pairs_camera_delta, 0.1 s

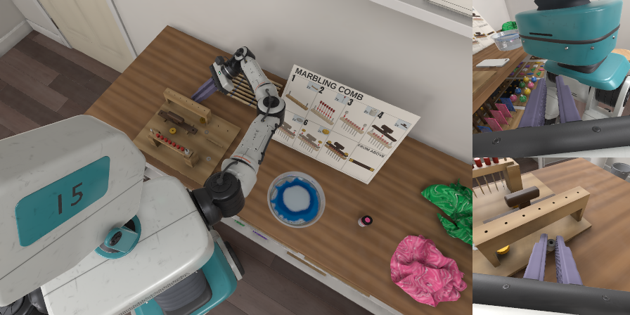R -164 -238 1134, -76 51 40, -33 -84 44, 14. L -429 200 892, 93 34 13, -27 88 -38, 17. Base. Camera 993, 0 -39 -92

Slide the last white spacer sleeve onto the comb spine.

R: position x=+10 y=-10 z=-20 rotation rx=-5.3 ry=+15.0 rz=+4.2 grip=-5 | L: position x=+0 y=+0 z=+0 rotation rx=+0.0 ry=-0.1 rz=+0.0 | base forward=+0 left=+0 turn_left=+0.0
